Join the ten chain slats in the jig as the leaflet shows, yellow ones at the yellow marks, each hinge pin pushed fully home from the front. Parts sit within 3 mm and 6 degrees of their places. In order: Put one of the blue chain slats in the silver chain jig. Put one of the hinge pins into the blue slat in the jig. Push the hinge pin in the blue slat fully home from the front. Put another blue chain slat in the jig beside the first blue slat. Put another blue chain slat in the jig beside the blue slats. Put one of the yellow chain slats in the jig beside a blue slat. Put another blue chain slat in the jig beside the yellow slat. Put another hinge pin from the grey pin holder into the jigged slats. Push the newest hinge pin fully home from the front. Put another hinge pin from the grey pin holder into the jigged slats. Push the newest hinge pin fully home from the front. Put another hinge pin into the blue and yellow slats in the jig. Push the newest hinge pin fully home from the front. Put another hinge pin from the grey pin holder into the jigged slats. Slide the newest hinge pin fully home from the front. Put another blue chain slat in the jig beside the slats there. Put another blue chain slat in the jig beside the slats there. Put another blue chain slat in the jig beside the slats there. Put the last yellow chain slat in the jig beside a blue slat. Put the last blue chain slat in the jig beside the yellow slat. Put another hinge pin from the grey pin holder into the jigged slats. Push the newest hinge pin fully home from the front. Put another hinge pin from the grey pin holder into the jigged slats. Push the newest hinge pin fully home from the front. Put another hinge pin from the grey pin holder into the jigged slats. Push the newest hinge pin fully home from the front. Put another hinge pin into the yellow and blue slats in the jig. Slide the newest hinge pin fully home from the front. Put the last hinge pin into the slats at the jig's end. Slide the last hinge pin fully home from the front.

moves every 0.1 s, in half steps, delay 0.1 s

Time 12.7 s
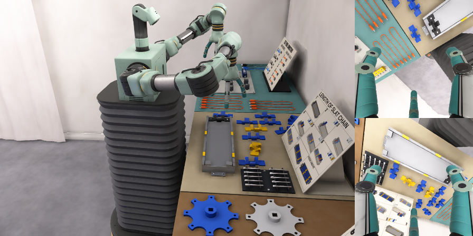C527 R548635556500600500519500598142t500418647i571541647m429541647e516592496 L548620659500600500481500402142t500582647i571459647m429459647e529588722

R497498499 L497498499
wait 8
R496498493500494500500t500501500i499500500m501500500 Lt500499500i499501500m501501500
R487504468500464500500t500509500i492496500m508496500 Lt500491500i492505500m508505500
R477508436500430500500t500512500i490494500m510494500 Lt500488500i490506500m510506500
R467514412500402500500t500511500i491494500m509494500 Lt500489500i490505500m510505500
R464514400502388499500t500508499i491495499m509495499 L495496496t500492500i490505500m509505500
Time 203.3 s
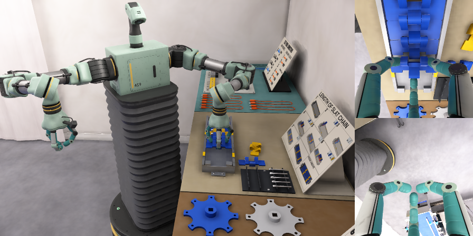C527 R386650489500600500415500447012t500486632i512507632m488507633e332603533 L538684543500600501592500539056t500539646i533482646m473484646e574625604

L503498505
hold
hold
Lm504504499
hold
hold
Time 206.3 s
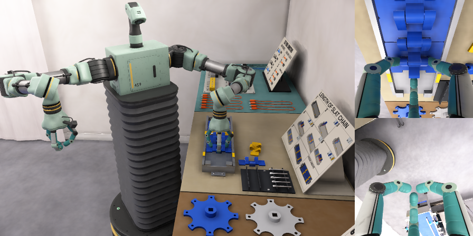C527 R386650489500600500415500447012t500486632i512507632m488507633e332603533 L538691544499600493592504539059t500541646i534480646m472484646e576630608

Lt500503500i503499500m496498500
Lt500505500i504498500m492495500
Lt500505500i505498500m492495500
Lt500502500i504498500
Lt500499500i504498500
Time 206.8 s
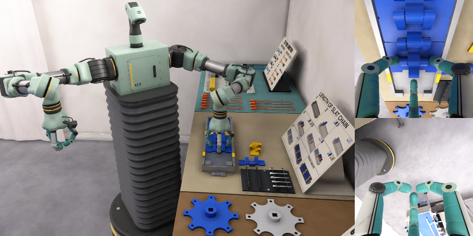C527 R386650489500600500415500447012t500486632i512507632m488507633e332603533 L538691544499600493592504539072t500546646i538478646m464479646e576630608

hold
L500488504
L500470504
L513450506499512498500i499500500
L532440511501534497500i498501500
L561446519502564496500
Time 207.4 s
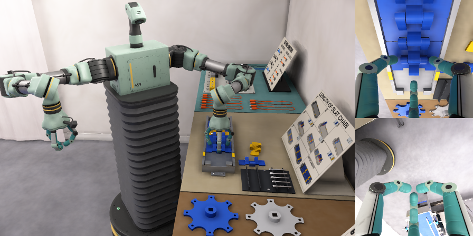C527 R386650489500600500415500447012t500486632i512507632m488507633e332603533 L539686544499600493593503537074t500545646i540477646m462478646e577626609

L587464527503592493500
L604482532503610493500
L613494534503620493500
L615496535504624495500i499500500
L615496535504626495500
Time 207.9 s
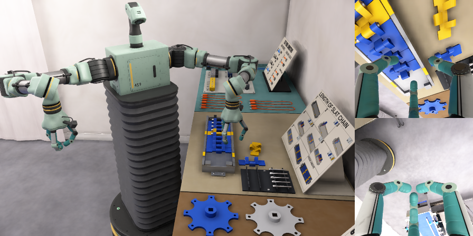C527 R386650489500600500415500447012t500486632i512507632m488507633e332603533 L556681549499600496596500474073t500544646i539478646m462478646e581617619

L615496535504626495500
L615498535505626497500
L607510533503618498500
L591534529503600498500
L565550521502572499500
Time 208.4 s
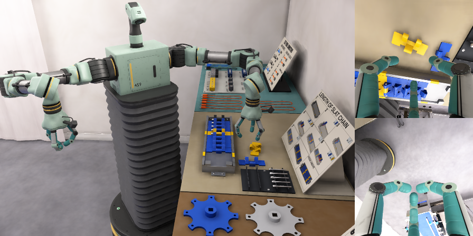C527 R386650489500600500415500447012t500486632i512507632m488507633e332603533 L579682555499600500545500411072t500545646i538478646m462478646e583612625

L537556515502542499500
L516542507
L504524502
L499510503
hold
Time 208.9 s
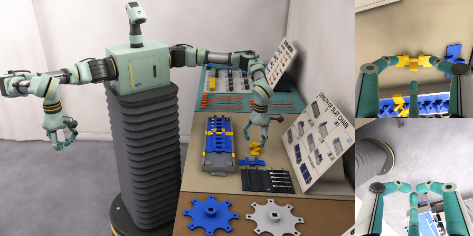C527 R386650489500600500415500447012t500486632i512507632m488507633e332603533 L585690557499600501522501402072t500544646i538478646m462478646e583615625

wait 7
L498496501
hold
hold
L499516503
L499536503
L500550504
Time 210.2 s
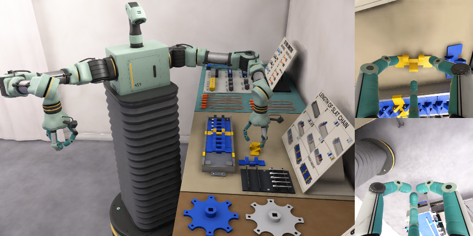C527 R386650489500600500415500447012t500486632i512507632m488507633e332603533 L585691557500600501522501402072t500544646i538478646m462478646e583617625

L500550504
L501536502
hold
hold
hold
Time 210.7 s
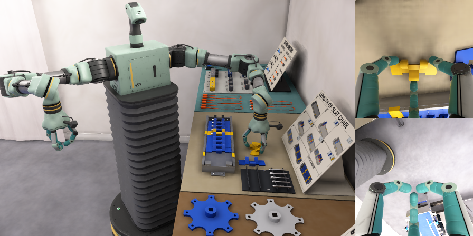C527 R386650489500600500415500447012t500486632i512507632m488507633e332603533 L585699557500600501522501402072t500544646i538478646m462478646e583620624

hold
Lt500496500i497502500m503502500
Lt500495500i496503500m504502500
Lt500495500m504502500
Lt500495500i496502500m504502500
Lt500498500i497501500m502502500
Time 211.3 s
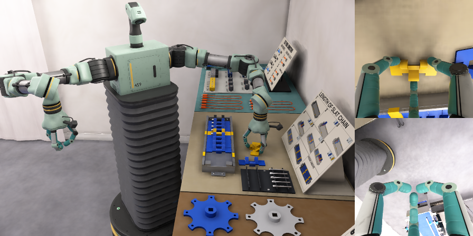C527 R386650489500600500415500447012t500486632i512507632m488507633e332603533 L585700557500600501522501402065t500540647i536479647m465480647e583620624

Lt500494499i491505498m509505498
Lt500489497i484510496m515509496
Lt500487497i483511495m517510495
L499494503t500487496m514507496
L499480503t500485496i484513495m511505497
L499460503
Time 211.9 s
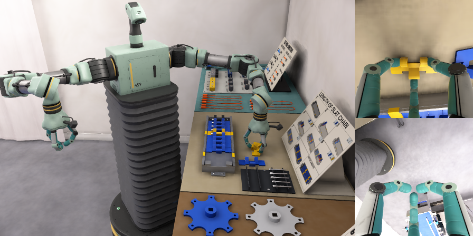C527 R386650489500600500415500447012t500486632i512507632m488507633e332603533 L585699557500600501522501402056t500538646i532480646m472484645e583620624

L499430503i485514495
L496404500499496498500
L473394491500474500500
L450400479500448500500i485515495
L421430464500420500500
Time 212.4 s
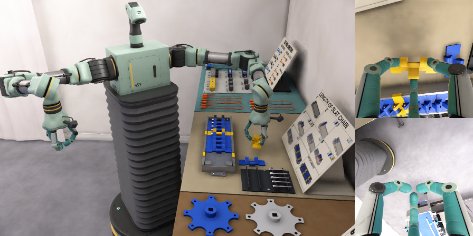C527 R386650489500600500415500447012t500486632i512507632m488507633e332603533 L584685556500600500528500404056t500537646i532480646m472484645e583612625

L403460456500400500500i485516494e485492446
L392484451500390500500
L389494449500384500500
L387496450500382500500
L387496450500382500500i485517494m509505497
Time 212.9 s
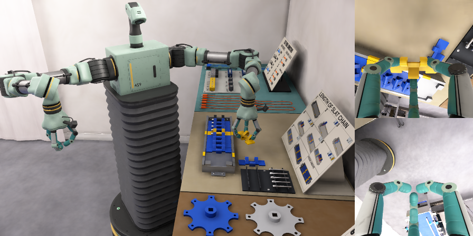C527 R386650489500600500415500447012t500486632i512507632m488507633e332603533 L564678547500600500582500443056t500537646i533480646m473484645e580613614

L387498450500382500500
L388500451500384500500
L397510455500392500500m508505498
L410522461500404500500
L439532474498434501500
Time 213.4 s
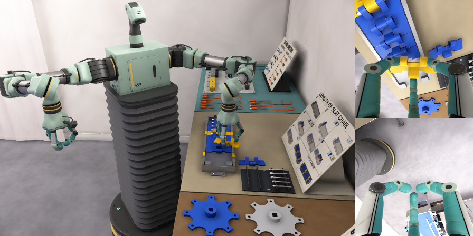C527 R386650489500600500415500447012t500486632i512507632m488507633e332603533 L543679537500600501599499517056t500538646i534481646m473484646e573619599

L467534488
L489524497498486501500i485517494m506505498
hold
hold
hold
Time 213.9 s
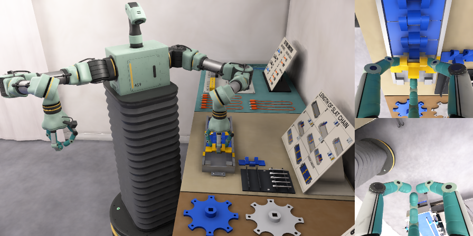C527 R386650489500600500415500447012t500486632i512507632m488507633e332603533 L537684534500600500592500538056t500538646i534481646m473484646e570624596

L499498503
hold
hold
Lm505504498
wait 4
L502500503494496501500
L505502504489494502500
L505506504
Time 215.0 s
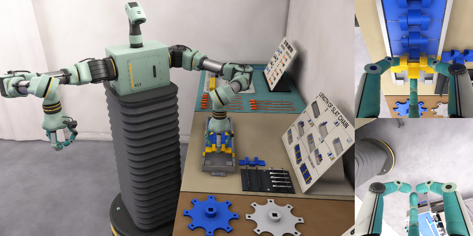C527 R386650488500600500415500447012t500486632i512507632m488507633e332603533 L537685534499600498592501540056t500538646i534481646m473484646e571625598

L503510505
L500512504
L499512503
L501512502
L501512502
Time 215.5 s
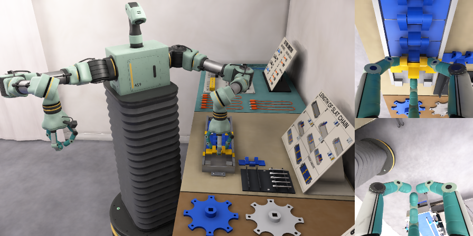C527 R386650489500600500415500447012t500486632i512507632m488507633e332603533 L537687534499600496591503541056t500538646i534481646m473484646e571627599

L499512503
L499512503
L499512503
L500510504
L502506503
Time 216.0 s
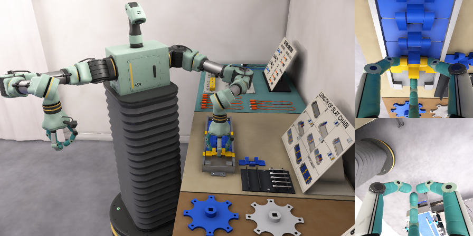C527 R386650489500600500415500447012t500486632i512507632m488507633e332603533 L537690534499600496591503541056t500538646i534481646m473484646e571629599

hold
L501500502
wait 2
Lt500493498i492508497m502502499
Lt500499500i499500500m500500501
Lt500501500i501499500m499499500
Lt500502500i503499500m498499500
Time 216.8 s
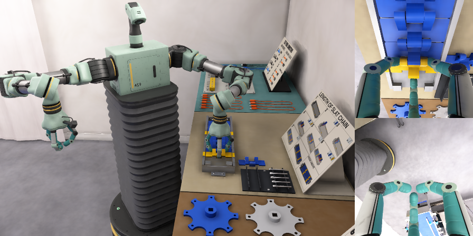C527 R386650489500600500415500447012t500486632i512507632m488507633e332603533 L537691534499600496591503541058t500539646i534480646m472483646e571629599

Lt500503499i504499500m497498499
Lt500505500i505498500m492495500
Lt500505500m492496500
Lt500502501i504498501
L500488504i503498500
